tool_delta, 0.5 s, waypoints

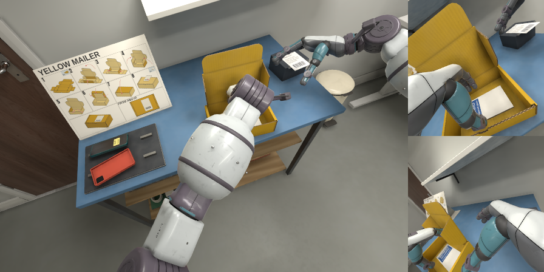R 249 490 581, -74 56 -38, -45 0 89, 119, tips 21 -14 152, 30 129 154, 5 130 154. L 61 572 464, -1 100 4, 24 4 -97, 81, tips 22 -6 153, 29 -107 155, 6 -108 154. Base. Camera 1426, -10 83 55, 99 12 0

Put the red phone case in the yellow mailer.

R500500500t500500499i500500500m500500500 L501524453500500500497t499498500i500500500m500501500 B500500500
